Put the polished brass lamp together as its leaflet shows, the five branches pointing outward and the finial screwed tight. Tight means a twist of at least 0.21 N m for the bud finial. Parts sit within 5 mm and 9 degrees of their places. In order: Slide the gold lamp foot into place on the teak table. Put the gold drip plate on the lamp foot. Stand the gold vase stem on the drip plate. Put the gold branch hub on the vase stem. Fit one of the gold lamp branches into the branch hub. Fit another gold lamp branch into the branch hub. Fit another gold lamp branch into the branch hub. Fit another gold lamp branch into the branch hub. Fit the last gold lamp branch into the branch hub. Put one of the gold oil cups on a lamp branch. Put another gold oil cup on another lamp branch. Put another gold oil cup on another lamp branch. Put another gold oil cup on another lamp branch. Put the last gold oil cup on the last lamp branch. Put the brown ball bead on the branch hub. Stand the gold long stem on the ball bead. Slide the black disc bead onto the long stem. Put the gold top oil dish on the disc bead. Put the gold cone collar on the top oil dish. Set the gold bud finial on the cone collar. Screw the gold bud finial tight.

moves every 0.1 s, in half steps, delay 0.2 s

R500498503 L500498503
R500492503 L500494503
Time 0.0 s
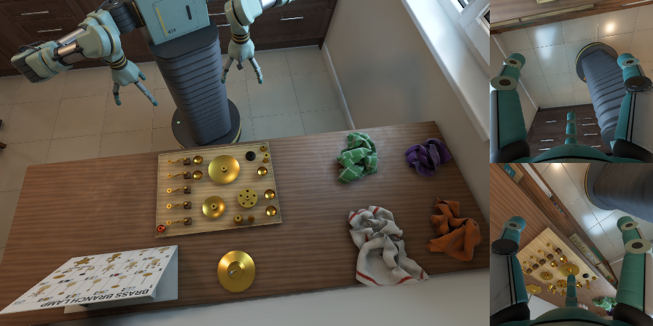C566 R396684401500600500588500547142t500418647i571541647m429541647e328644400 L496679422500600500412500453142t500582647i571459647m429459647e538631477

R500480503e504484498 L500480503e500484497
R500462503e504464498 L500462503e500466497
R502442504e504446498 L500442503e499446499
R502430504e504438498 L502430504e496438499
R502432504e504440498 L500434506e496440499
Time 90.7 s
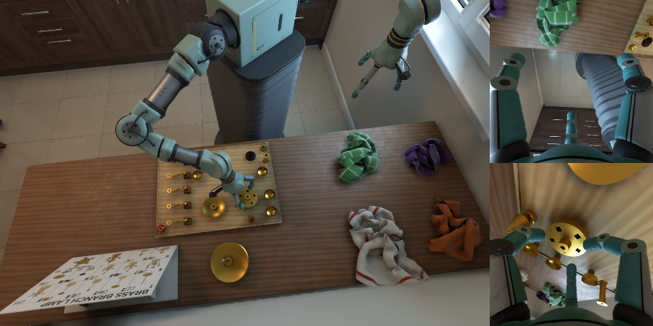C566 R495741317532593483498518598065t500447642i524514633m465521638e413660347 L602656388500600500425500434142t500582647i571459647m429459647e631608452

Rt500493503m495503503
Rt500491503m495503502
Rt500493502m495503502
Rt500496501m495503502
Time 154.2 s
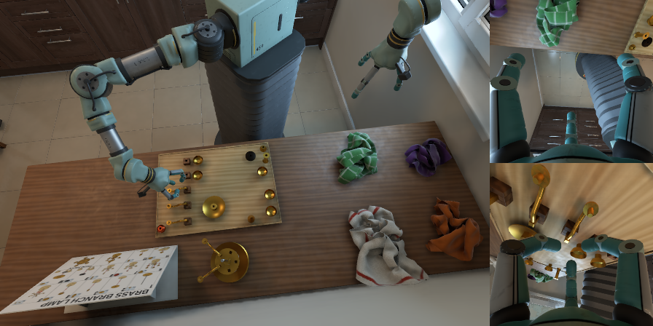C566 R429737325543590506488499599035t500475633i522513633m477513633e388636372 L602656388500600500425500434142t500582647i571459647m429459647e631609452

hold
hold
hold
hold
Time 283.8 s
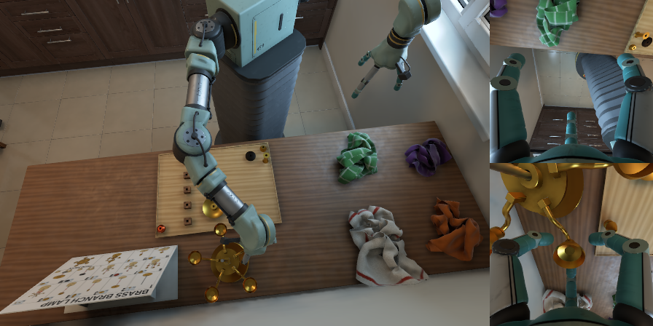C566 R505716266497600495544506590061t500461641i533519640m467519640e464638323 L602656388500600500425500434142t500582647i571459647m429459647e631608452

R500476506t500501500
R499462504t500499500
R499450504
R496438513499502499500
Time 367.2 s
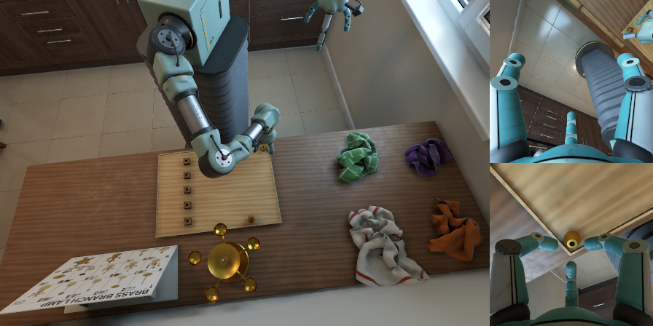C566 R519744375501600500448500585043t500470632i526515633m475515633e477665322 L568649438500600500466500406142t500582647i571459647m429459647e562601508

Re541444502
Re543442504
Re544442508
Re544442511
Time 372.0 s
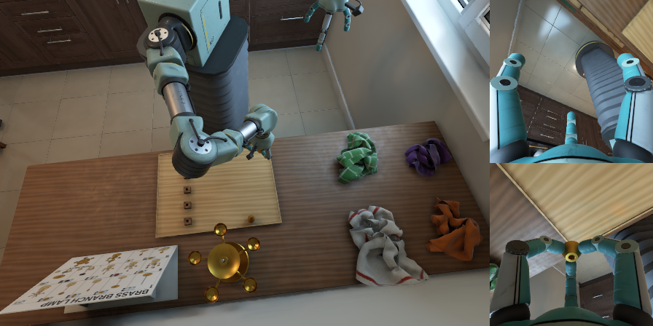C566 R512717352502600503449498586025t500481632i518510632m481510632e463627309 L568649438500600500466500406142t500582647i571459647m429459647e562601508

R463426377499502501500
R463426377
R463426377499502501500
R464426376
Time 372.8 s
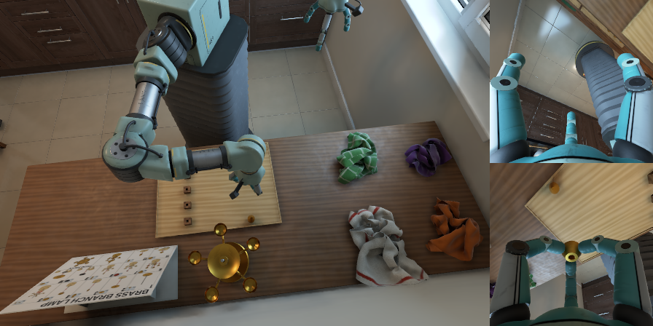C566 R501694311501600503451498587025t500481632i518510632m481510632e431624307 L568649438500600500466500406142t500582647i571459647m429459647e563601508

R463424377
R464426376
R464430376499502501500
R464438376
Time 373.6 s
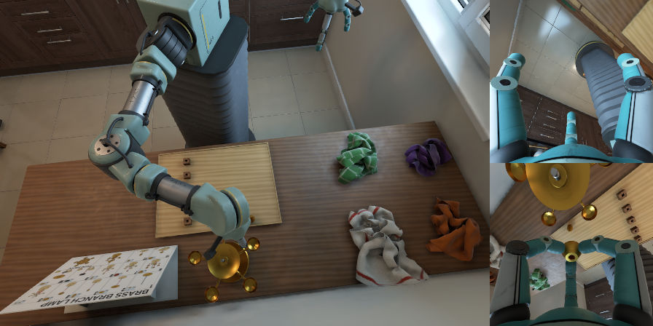C566 R490675270500600502452499588025t500481632i518510632m481510632e429620307 L568649438500600500466500406142t500582647i571459647m429459647e563601508

R478504435
R485504454
hold
R495496490497500500500t500503498i497499499m503497498
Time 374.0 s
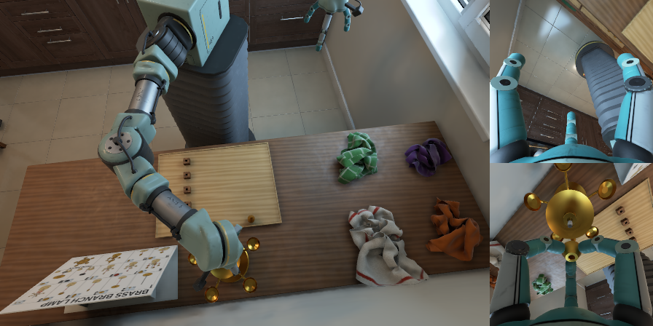C566 R486675257500600501453499588025t500481632i518510632m481510632e435619307 L568649438500600500466500406142t500582647i571459647m429459647e563601508

R497496500
hold
hold
hold
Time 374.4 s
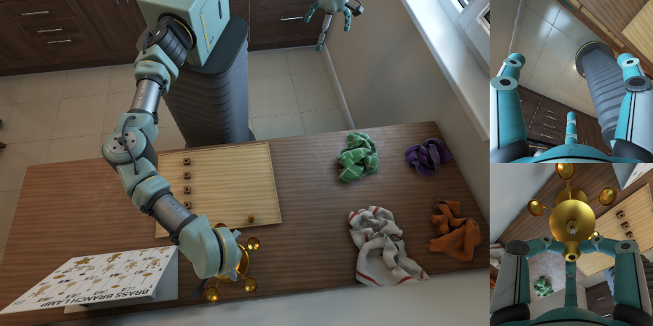C566 R486675256500600500453500588025t500481632i518510632m480510632e436619307 L568649438500600500466500406142t500582647i571459647m429459647e563601508

hold
R497496506
hold
hold
R497494506
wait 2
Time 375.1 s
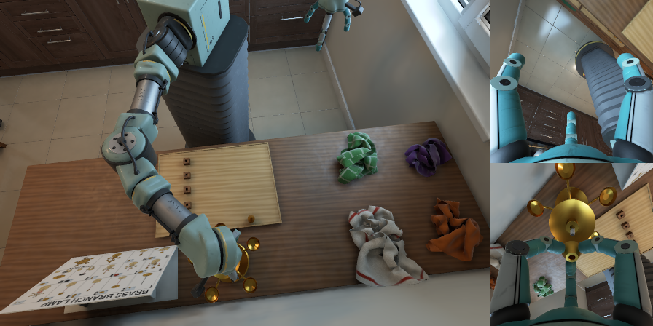C566 R486676256500600500453500588025t500481632i518510632m480510632e436619307 L568649438500600500466500406142t500582647i571459647m429459647e563601508

hold
hold
Ri498498498m504497498
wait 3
R493496496501500501500
R487500488
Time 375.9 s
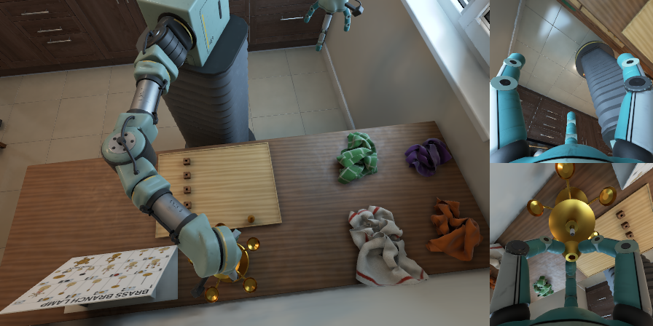C566 R486675256500600500453500588025t500481632i518510632m481510632e436619307 L568649438500600500466500406142t500582647i571459647m429459647e563601508

R482504481502500504500
R481510483502500504500
R487514488
R491516495
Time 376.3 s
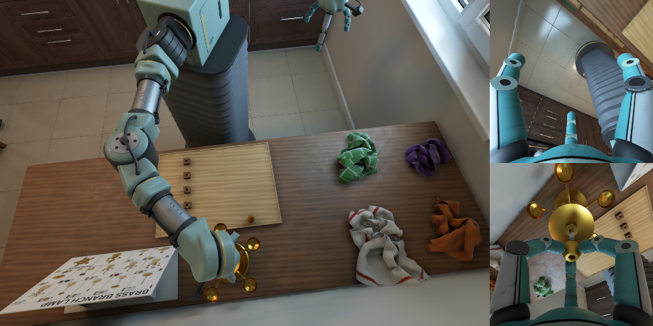C566 R484676253499600501453498588025t500481632i518510632m481510632e439619307 L568649438500600500466500406142t500582647i571459647m429459647e563601508

R496518502
R496518504
R496518504
R499518504
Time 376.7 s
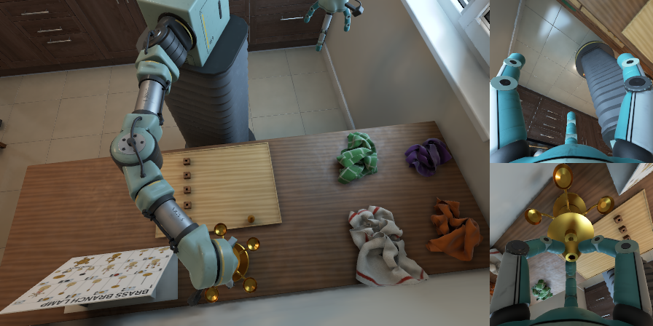C566 R483680252497600502453497588025t500481632i518510632m481510632e440620307 L568649438500600500466500406142t500582647i571459647m429459647e563601508

R499516504
R499514504
hold
R497502506
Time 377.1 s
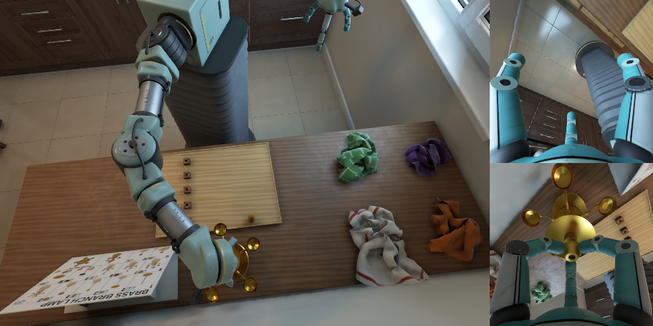C566 R483683252497600502453497588025t500481632i518510632m481510632e440622306 L568649438500600500466500406142t500582647i571459647m429459647e563601508

hold
hold
hold
R499502504
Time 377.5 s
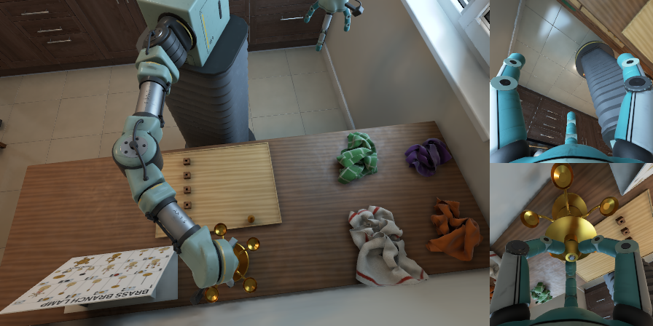C566 R483685252498600502453497588025t500481632i518510632m481510632e439622306 L568649438500600500466500406142t500582647i571459647m429459647e563601508

R499506504
R499510504
R499510504
hold
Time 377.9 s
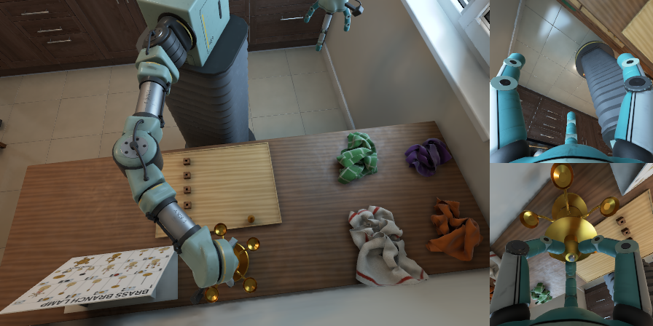C566 R483686252498600502453497588025t500481632i518510632m481510632e439622306 L568649438500600500466500406142t500582647i571459647m429459647e563601508

R496502504
hold
hold
hold
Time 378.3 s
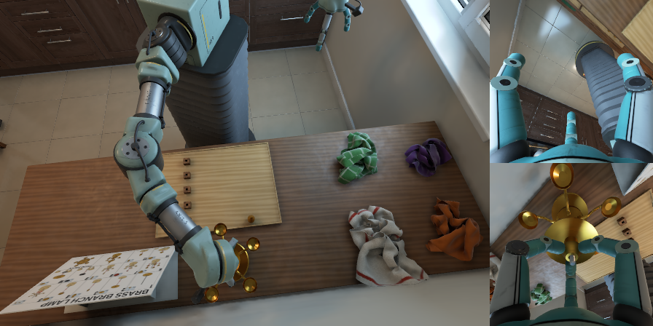C566 R483687252498600502453497588025t500481632i518510632m481510632e439623306 L568649438500600500466500406142t500582647i571459647m429459647e563601508

Ri499498499m503498498
Rt500501500i499499500m501499500
Rt500499500i501501500m499500500
Rt500498500i502502500m498501500
Rt500496500i503502500m496502500
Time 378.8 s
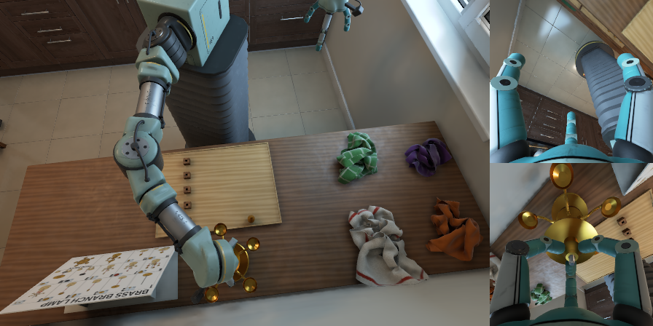C566 R483687252498600502453497588025t500480632i519509632m481510632e439623306 L568649438500600500466500406142t500582647i571459647m429459647e563601508

Rt500495500i504502500m496503500
Rt500492500i505503500m495503500
R499496504i504503500m497503500
hold
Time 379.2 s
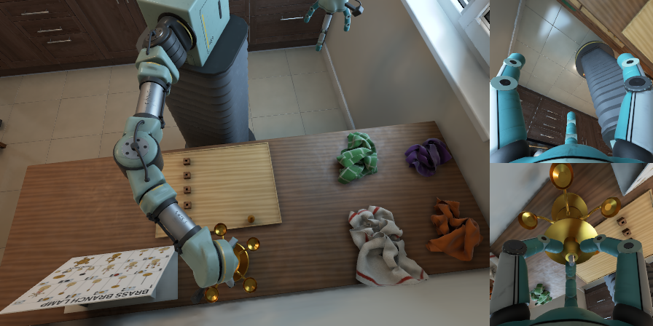C566 R483687252498600502453497588034t500476632i522512632m477512632e439623306 L568649438500600500466500406142t500582647i571459647m429459647e563601508

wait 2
Ri501501500
R499494504
R499484504
R499474504
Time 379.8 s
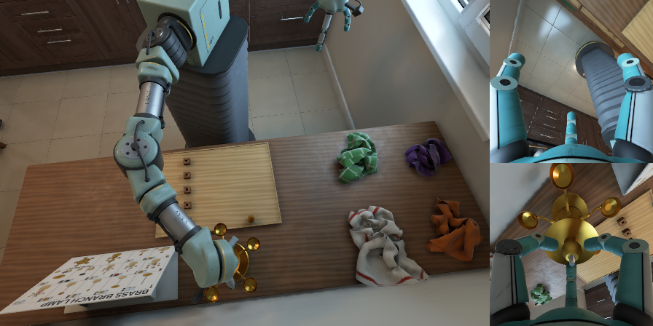C566 R483687252498600502453497588043t500470632i526515632m475515632e440623306 L568649438500600500466500406142t500582647i571459647m429459647e563601508

R497460506
R499450507
R502438515500498500500
R510438528500496500500
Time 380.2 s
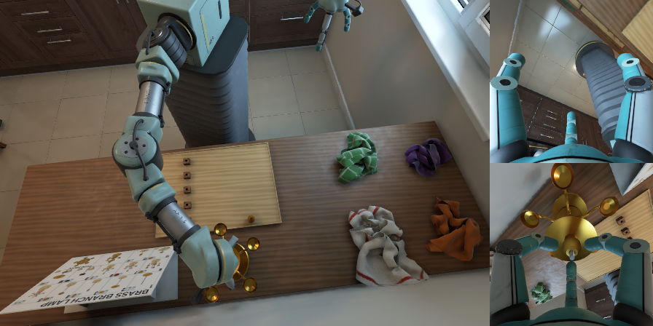C566 R483683252498600502453497588043t500470632i526515632m475515632e439621306 L568649438500600500466500406142t500582647i571459647m429459647e563601508

R525470555500490500500
R538510583500484500500
R549544604500478497500
R554558611500476497500
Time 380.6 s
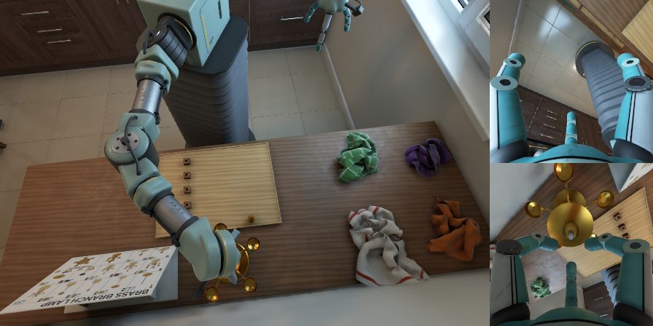C566 R486677258498600501449498586043t500470632i526515632m475515632e436619307 L568649438500600500466500406142t500582647i571459647m429459647e563601508

R554562613500476497500e489514501
R554564613500476497500
R552568609500476497500
R549574601500478497500
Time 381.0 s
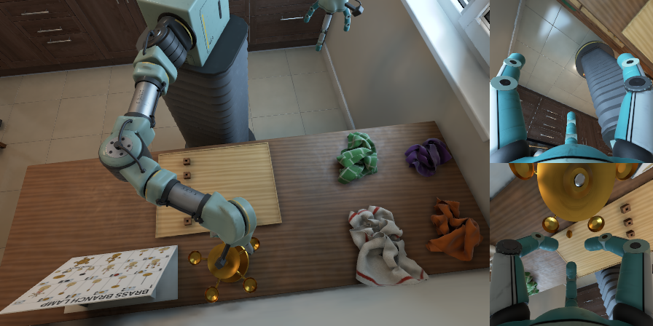C566 R495687276498600500438499578043t500470632i526515632m475515632e432623307 L568649438500600500466500406142t500582647i571459647m429459647e563601508

R538582583500482497500
R529588564501488499500
R518592543501492499500
R511592526
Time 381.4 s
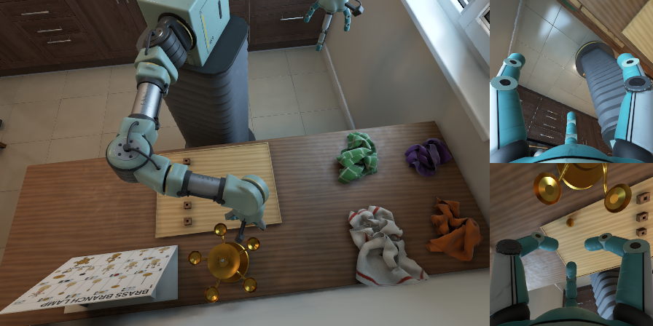C566 R502701290499600500430499571043t500470632i526515632m475515632e436625306 L568649438500600500466500406142t500582647i571459647m429459647e562601508

R505588515
R500586508
R497584506
R497582503
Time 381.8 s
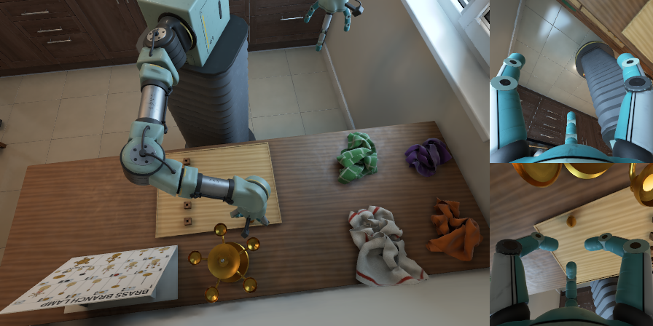C566 R504716293499600500428499570043t500470632i526515632m475515632e440630306 L568649438500600500466500406142t500582647i571459647m429459647e562601508

R497578503
R497572503
R497558503
R499542501
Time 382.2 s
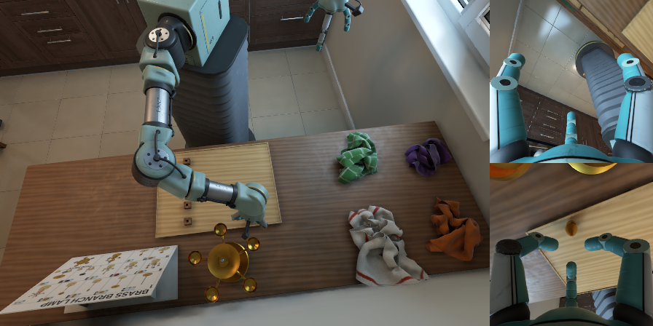C566 R504729293499600500428499570043t500470632i526515632m475515632e444635306 L568649438500600500466500406142t500582647i571459647m429459647e562601508

R499522501e520508502
hold
hold
hold
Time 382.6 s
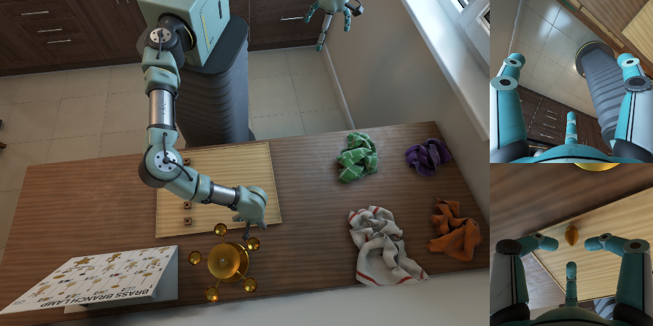C566 R504735293499600500428499570043t500470632i526515632m475515632e446637307 L568649438500600500466500406142t500582647i571459647m429459647e562601508

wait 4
R499496501
hold
hold
R500496503
hold
hold
R497508503499498499500t500502500i499499500m502499500
R496520504t500504499i496497498m504497498
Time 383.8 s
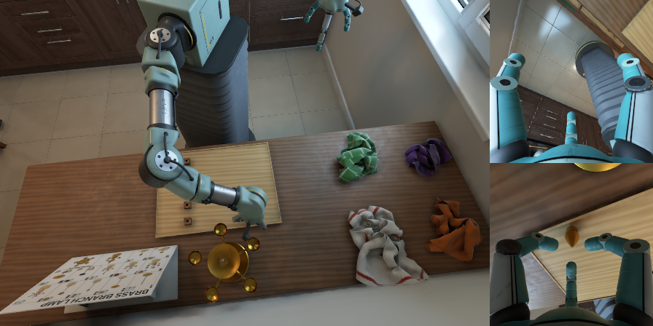C566 R504735293499600500428499570043t500470632i526515632m475515632e447637307 L568649438500600500466500406142t500582647i571459647m429459647e562601508

R496532504t500501500i499499500m501499500
R499538504t500499501m499500501
R499544504
R500546503
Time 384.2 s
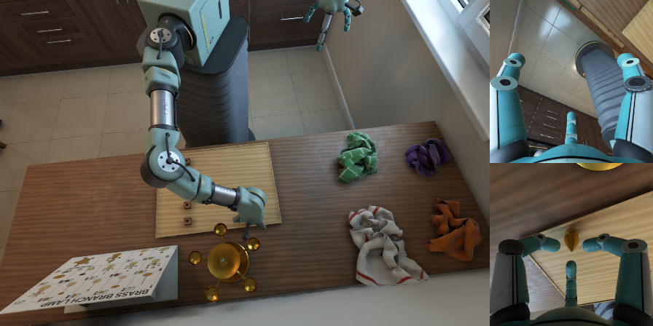C566 R504740293500600500428500569039t500472632i524514632m476513632e448639307 L568649438500600500466500406142t500582647i571459647m429459647e562601508

R497546503
R499544501
R497536503
R497528503
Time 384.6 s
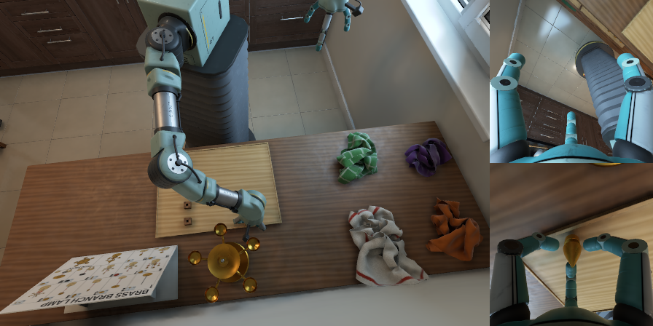C566 R504748293500600500428500569041t500471633i525514632m475514633e451643308 L568649438500600500466500406142t500582647i571459647m429459647e562601508

R499516504
hold
hold
hold
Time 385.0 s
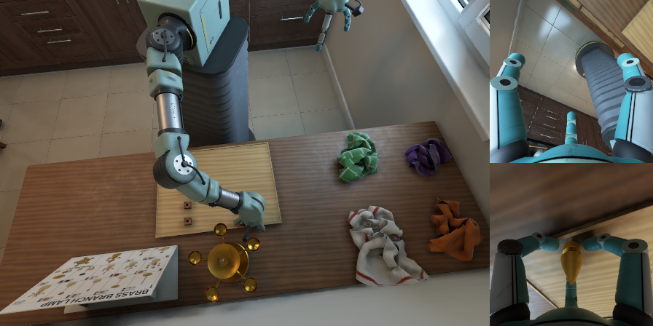C566 R504752293500600500428500569040t500472632i525514632m475514633e453646308 L568649438500600500466500406142t500582647i571459647m429459647e562601508

Rt500505501i496498501m505498500
hold
Rt500504500i496498500m505498499
Rt500503500i495497500m505497500
Ri495497500m504497500
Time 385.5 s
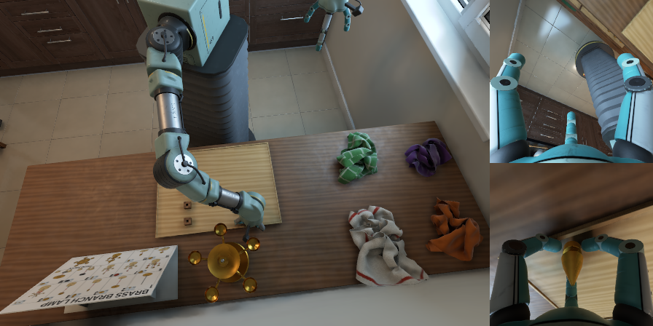C566 R504752293500600500428500569032t500476633i521512633m480512633e453646308 L568649438500600500466500406142t500582647i571459647m429459647e562601508

Rt500503500i495498500m504497500
Rt500503500i500500499m500500499
Rt500504500i501501499
Rt500499500i499499499m501500499
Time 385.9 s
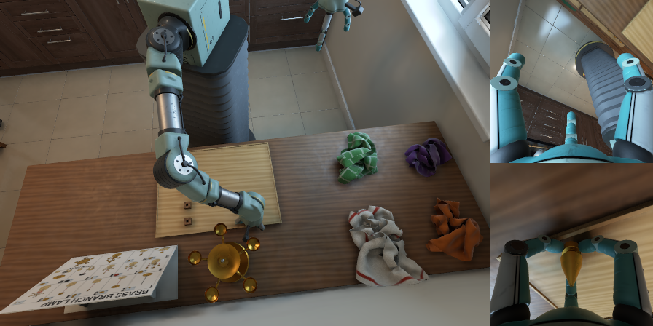C566 R504752293500600500428500569025t500480633i519511633m482510633e453646308 L568649438500600500466500406142t500582647i571459647m429459647e562601508

R499496501t500500499i495497498m505498498
Rt500502498i492495496m507496497
Rt500505497i491495495m508495496
hold
hold
